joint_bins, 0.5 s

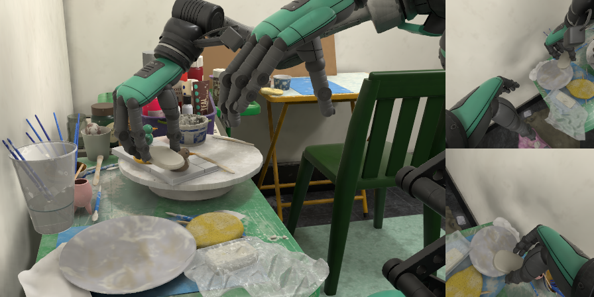R joints 80 24 -57 84 -133 68 -159, 675 -24 770, 4 3 -100, 88 48 5, 43, tips 15 -5 124, 22 52 126, 4 53 126, -13 47 122, -28 49 109. L joints 79 50 -46 125 51 -98 56, 536 159 875, 0 0 -100, -100 0 0, 96, tips 15 12 123, 21 -106 124, 4 -106 125, -12 -107 122, -28 -104 102. Torso joints 109. Camera 718 657 1017, -22 -92 -34, -97 23 1

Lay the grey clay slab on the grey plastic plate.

144 81 80 34 142 67 125 73 128 128 128 128 128 128 128 128 128 128 128 128 128 128 128 128 128 128 128 128 128 128 255 128 128 128 128 128 128 128 128 128 128 128 128 128 128 128 128
